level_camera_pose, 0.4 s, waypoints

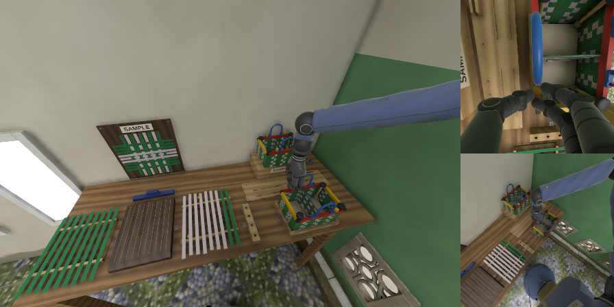R 322 653 512, 6 100 -7, 12 -8 -99, 1, tips 0 -16 176, 15 15 178, -15 0 174. Base. Camera 826, 0 65 76, 100 0 0
R581663378506600493512492401001t500500500i500500500m500500500 B500500500

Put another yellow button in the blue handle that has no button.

R580663378506600493512492401005t500497500i500503500m500503500
